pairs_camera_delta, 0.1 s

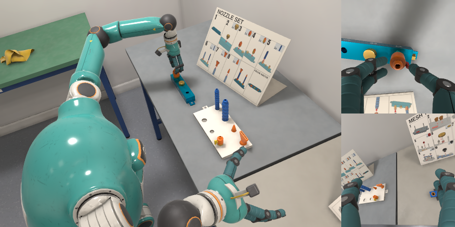R 190 150 594, 75 -11 65, 40 86 -31, 126, tips 0 -75 146, 12 74 147, -12 74 147. L 24 -220 1308, 15 68 72, -43 -61 66, 38, tips 0 28 145, 12 -27 146, -12 -27 146. Base. Camera 885, -14 -68 -72

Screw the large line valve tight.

L: position x=-1 y=+0 z=+0 rotation rx=-3.7 ry=-17.8 rz=-18.9 grip=-1 thumb thumb_x=+0 thumb_y=+0 thumb_z=+0 index index_x=+0 index_y=+0 index_z=+0 middle middle_x=+0 middle_y=+0 middle_z=+0 | base forward=+0 left=+0 turn_left=+0.0
